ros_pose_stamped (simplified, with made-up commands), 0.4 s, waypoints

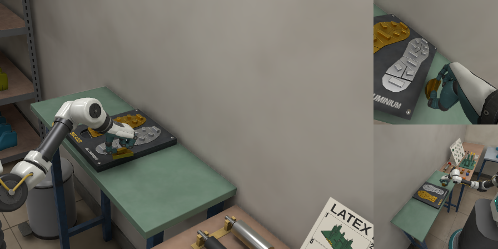R 454 -387 68, 6 -2 -100, 94 -33 6, 18, tips 17 23 107, 17 68 108, 6 45 63, -10 43 56, -22 41 51. Base. Camera -339 -1183 829, 71 49 -50, 60 -80 7
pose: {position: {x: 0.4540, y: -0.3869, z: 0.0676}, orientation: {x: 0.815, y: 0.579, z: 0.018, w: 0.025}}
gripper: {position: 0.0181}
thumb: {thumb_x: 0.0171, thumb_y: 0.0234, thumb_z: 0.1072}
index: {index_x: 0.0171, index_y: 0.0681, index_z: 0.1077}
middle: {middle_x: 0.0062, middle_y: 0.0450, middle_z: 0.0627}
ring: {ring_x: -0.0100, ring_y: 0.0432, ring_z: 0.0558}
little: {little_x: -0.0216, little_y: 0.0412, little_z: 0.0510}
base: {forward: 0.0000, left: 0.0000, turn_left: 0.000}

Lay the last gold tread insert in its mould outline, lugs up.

pose: {position: {x: 0.4669, y: -0.3175, z: 0.0691}, orientation: {x: 0.639, y: 0.769, z: 0.026, w: 0.014}}
gripper: {position: 0.0026}
thumb: {thumb_x: 0.0176, thumb_y: 0.0320, thumb_z: 0.1039}
index: {index_x: 0.0194, index_y: 0.0584, index_z: 0.1038}
middle: {middle_x: 0.0063, middle_y: 0.0443, middle_z: 0.0635}
ring: {ring_x: -0.0101, ring_y: 0.0435, ring_z: 0.0556}
little: {little_x: -0.0209, little_y: 0.0404, little_z: 0.0517}
base: {forward: 0.0001, left: 0.0003, turn_left: 0.000}
